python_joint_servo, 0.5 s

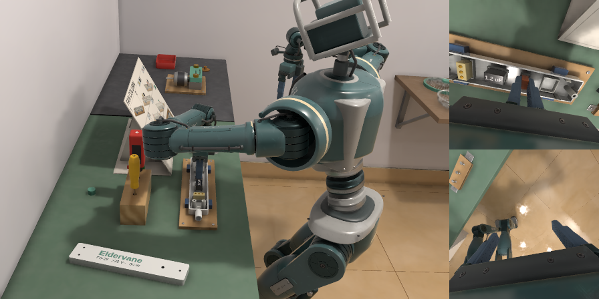R joints 136 88 -123 127 -82 99 -141, 321 -368 205, 1 0 -100, 0 -100 0, 110. L joints 82 33 -99 111 -101 80 -66, 388 97 46, -1 0 -100, 57 -82 0, 13. Torso joints 375. Base. Camera -324 1182 862, 44 -76 -49, -84 -53 8
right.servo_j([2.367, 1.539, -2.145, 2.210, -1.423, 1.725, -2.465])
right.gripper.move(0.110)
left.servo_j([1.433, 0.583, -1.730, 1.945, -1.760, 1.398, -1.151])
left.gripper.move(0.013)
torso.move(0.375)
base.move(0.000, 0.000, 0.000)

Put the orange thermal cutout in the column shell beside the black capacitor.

left.servo_j([1.428, 0.582, -1.734, 1.942, -1.768, 1.393, -1.150])
left.gripper.move(0.028)
